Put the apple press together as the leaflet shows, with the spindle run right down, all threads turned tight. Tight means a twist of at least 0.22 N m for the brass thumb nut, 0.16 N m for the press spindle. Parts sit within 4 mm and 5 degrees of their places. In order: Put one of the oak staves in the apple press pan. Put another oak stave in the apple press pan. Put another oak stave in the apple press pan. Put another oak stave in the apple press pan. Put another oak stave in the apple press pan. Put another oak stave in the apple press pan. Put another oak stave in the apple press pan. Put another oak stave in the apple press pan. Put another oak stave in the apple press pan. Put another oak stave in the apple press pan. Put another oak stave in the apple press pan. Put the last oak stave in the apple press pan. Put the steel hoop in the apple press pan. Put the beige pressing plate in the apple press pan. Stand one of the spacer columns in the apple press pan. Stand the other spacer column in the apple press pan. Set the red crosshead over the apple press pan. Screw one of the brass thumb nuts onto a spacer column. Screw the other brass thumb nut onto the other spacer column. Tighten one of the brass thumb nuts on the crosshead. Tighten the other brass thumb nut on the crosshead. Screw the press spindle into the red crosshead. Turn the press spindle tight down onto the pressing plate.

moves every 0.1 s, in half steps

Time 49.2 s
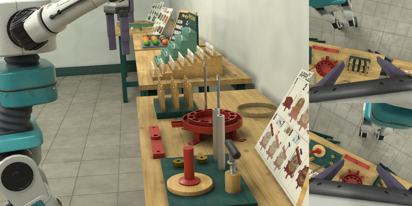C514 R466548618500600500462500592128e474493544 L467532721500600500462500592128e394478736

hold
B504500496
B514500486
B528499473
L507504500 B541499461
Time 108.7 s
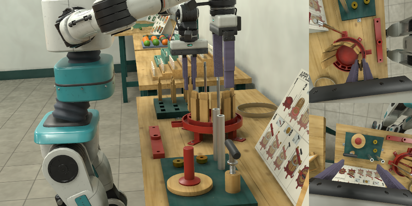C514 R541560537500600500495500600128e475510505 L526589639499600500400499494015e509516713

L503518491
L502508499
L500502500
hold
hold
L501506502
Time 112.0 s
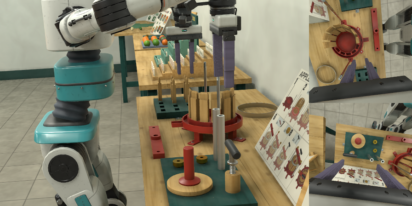C514 R541560537500600500495500600128e475509505 L524578660501600499400501494036e501511732

L488514601
L488516601
L486518603
L486518603
L488518601
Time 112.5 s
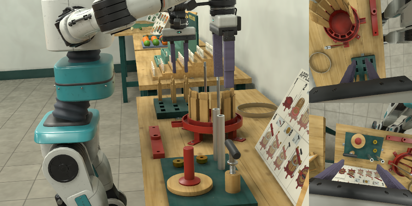C514 R541560537500600500495500600128e475509505 L520583692500600499400500494036e482516754

L487518600e425508550
L487518600
L488516601
L488520601
L487524600
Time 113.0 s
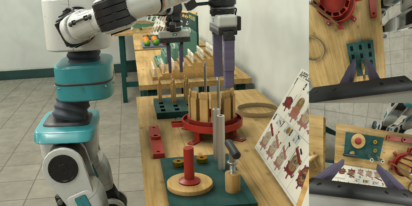C514 R541560538500600500495500600128e475510505 L517589720500600499400500494036e460520767

L489538592
L491556580
L493570558
L497576528
L500564507
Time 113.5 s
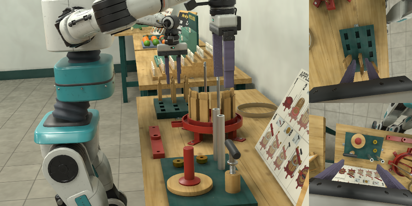C514 R541560537500600500495500600128e475510505 L515606736500600499400500494036e449524770

L500544500
L500524500
hold
hold
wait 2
L500500500500500500464
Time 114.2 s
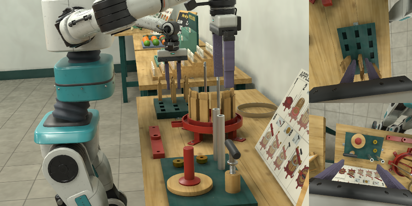C514 R541560537500600500495500600128e475510505 L515610736500600500400500494036e450525770

hold
hold
hold
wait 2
L500498500
L500488500
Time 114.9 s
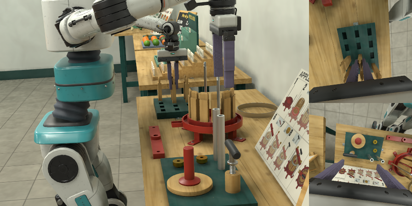C514 R541560537500600500495500600128e475510505 L515610736500600500400500494015e450525770

L503474498
L511460488501496502500
L521452474501494502500e528486496
L533462456500492500500e548486490
L543476442500490500500e564492481
